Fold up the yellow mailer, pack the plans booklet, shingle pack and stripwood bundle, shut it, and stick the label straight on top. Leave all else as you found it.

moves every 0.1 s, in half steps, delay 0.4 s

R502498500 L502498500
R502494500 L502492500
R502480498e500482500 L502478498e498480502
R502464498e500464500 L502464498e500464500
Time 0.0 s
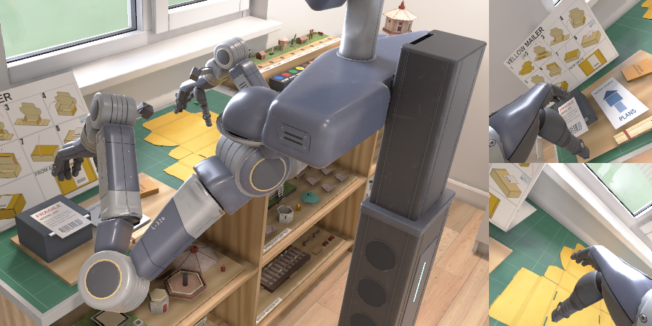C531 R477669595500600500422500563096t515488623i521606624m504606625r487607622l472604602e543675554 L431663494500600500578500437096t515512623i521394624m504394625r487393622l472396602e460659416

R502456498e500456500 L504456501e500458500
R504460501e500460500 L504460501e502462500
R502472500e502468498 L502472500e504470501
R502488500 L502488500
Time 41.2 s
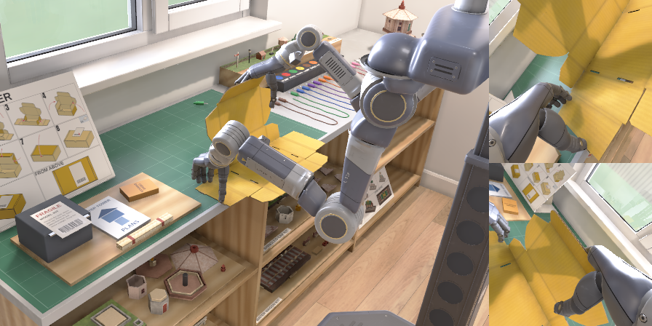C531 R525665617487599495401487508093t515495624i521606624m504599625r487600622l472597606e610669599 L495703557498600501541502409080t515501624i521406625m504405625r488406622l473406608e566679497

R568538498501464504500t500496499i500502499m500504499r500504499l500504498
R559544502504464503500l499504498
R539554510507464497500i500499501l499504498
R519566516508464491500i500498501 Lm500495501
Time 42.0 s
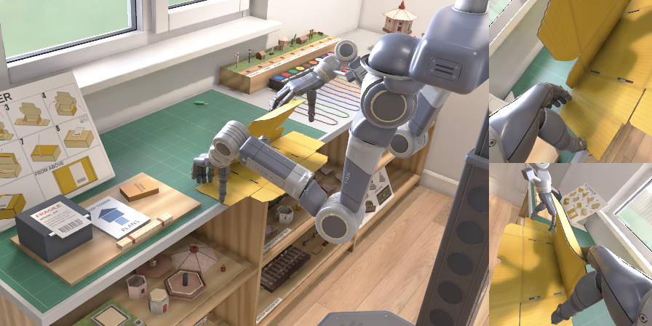C531 R550679617483598491410481462096t515485622i521613621m504608624r487609621l472605602e627677594 L495703557498600501542502409080t515501624i521406625m504405626r488406622l473406607e566679497

R476546507517484477500t500501500i501491504 L505532497499502496500t500493501i500503501m501503500
R493544496520494474500i501489504 Lt500487501i500507501m501505500
R498556489523498468500i500488505m500499501 L504532499t500484501i500508501m501507501
R499566487524500464500i500487505 Lt500486500m501507500
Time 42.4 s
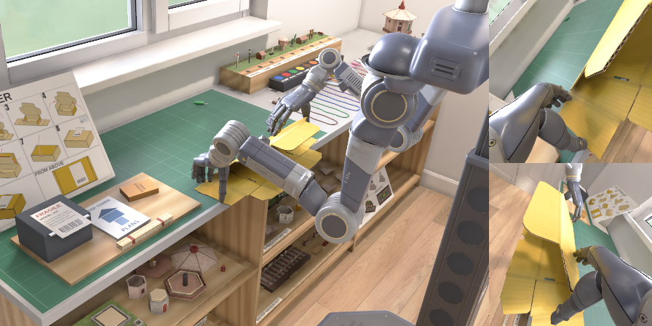C531 R547693622495600496420494440096t515485622i521614621m504609624r487609621l472605602e621673601 L495703557498600501542501409082t516500625i521406625m503401625r488406622l473406607e565679497

R500568492519500467500i499487505m500499504 Lt501488500i500505500
Lt501491500i500503500
Ri498490503m500502506 Lt501494501i500502500
Rm499504506 Lt501497501i500501500
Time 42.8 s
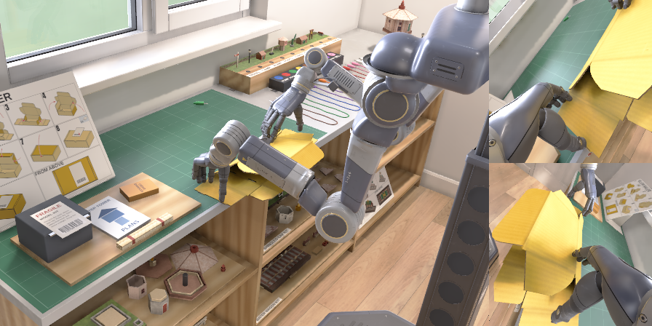C531 R545694622504600508424508436096t515486622i523610623m504607621r487609621l472605602e618672603 L496703557499600500542501409076t514497625i521409626m504403625r488406622l473406607e565679497

Ri497492502 Lt501498501
Ri496493502m499506506 Lt501499500i500499500
R493506505500500498500t500502501i496490503m499503506r500497501l500499501 L493506505
Rm499504506 Lt501499500m500501501
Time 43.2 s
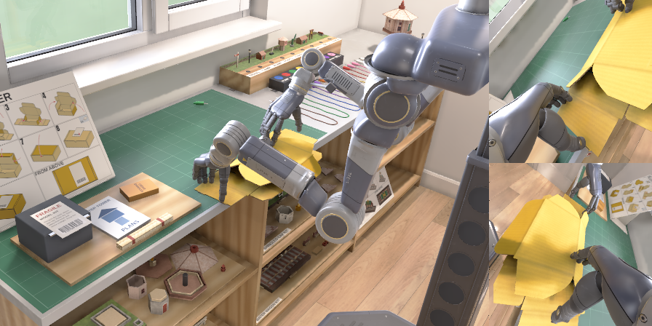C531 R545694621504600509425509435096t515486622i524606624m505604621r487609621l472605602e618672603 L495703557499600500541501409075t514497624i521409626m504405625r488406622l473406607e565679497

hold
R500508498508502489500m500499499
Rm500498497
R502510498i499495501 Lt500501500
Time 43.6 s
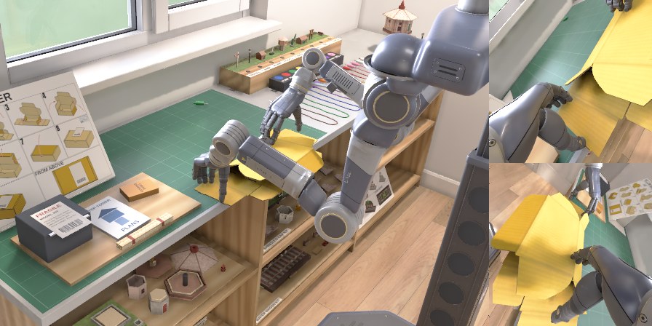C531 R544693622499600505425502434096t515487622i520604625m504607627r487608621l472605602e619673602 L494703557500600500541500409073t515497625i521409626m504407625r488406622l473406607e564679497

R504510501503502495500t500498499i499499500m500503497r500503499l500502498 Lt500502500i500499500
R511512508491506502500
R518510512481512510500i500502499
R526490501483520513500i501502499l500501500 Lt500502500
